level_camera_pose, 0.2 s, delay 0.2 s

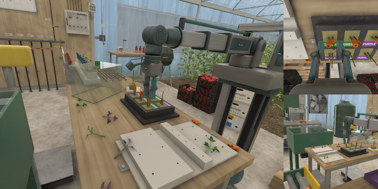R 46 209 571, 0 100 1, -49 -1 87, 33. Camera 1174, 2 35 94, 100 -7 0
R512552393500600501451499587033

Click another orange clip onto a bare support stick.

R507550384501600501414500551029
